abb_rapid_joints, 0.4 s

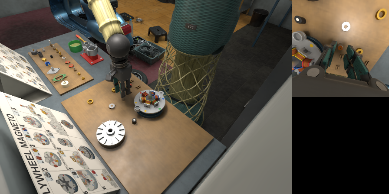R joints 128 29 36 115 -68 -50 81, 661 -142 80, 0 0 -100, -33 -94 0, 32. Torso joints 682. Base. Camera 1115 208 655, -60 -30 -74, -48 88 3
MoveAbsJ [127.9,29.2,36.0,115.4,-68.0,-49.7,81.4], vmax, fine, tool0;
g_MoveTo 32.2;
Set_torso [682.2];
Set_base [0.0,0.0,0.0];

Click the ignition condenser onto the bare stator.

MoveAbsJ [125.5,28.1,34.7,114.9,-70.2,-47.0,82.8], vmax, fine, tool0;
Set_base [0.1,0.0,0.0];
